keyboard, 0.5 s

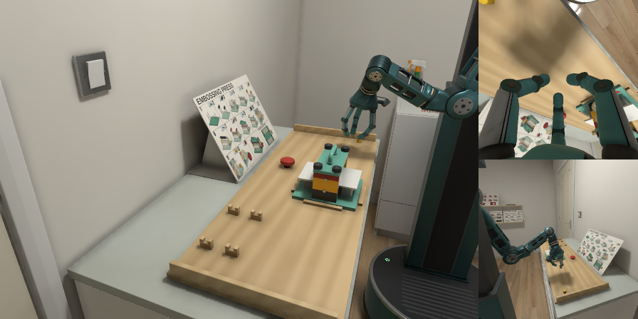R 402 421 1133, -19 98 -4, -23 -8 -97, 32, tips 0 -24 152, 21 12 152, -21 12 153. Base. Camera 528, 0 42 91, 100 1 0

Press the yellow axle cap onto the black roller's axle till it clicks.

> d37 f12 w52 i19 q6 l5 x1
